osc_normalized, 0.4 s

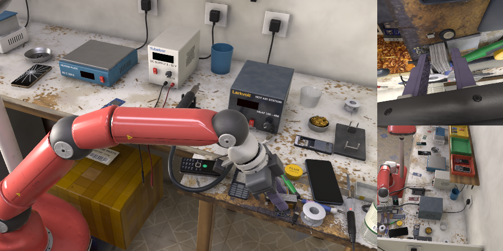R 755 158 23, 58 14 -80, -23 97 0, 31. Camera 738 -408 616, -28 75 -60, 93 36 3

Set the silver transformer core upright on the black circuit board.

[-0.053, -0.007, 0.138, 0.000, 0.000, 0.000, 0.44]
